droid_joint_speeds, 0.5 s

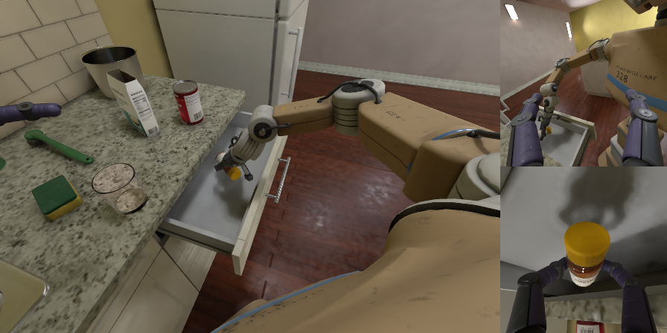R joints 76 36 -100 85 -43 -34 38, 553 -259 970, 57 2 -82, 0 100 3, 41, tips 0 -28 145, 0 30 146. L joints 79 38 -49 92 -64 57 143, 336 74 1370, -41 -90 -15, -89 43 -13, 126, tips 0 75 146, 0 -74 147. Torso joints 649. Camera 83 -44 1517, 56 -37 -74, -55 -83 0

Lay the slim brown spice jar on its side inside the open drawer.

[-0.21, -0.10, -0.12, -0.26, 0.39, 0.00, -0.28, 0.79, 0.000, 0.000, 0.000, 0.000, 0.000, 0.000, 0.00, 0.00, 0.00, 0.00, 0.00, 0.00, 0.00, 0.00, 0.000, 0.000, 0.000, 0.000, 0.000, 0.000, 0.000]
